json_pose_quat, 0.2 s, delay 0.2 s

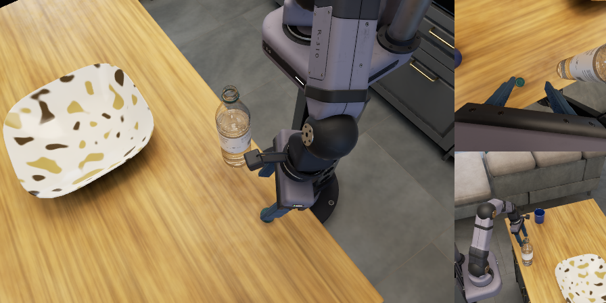R 363 246 61, 20 -20 -96, -55 -83 6, 81. Camera 524 436 706, -20 -44 -88, -84 54 -8
{"arm": {"position": [0.363, 0.246, 0.061], "rotation": [0.071, 0.950, -0.279, 0.125], "gripper": 0.081}}

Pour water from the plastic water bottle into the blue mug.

{"arm": {"position": [0.344, 0.209, 0.088], "rotation": [0.171, 0.870, -0.327, 0.326], "gripper": 0.098}}
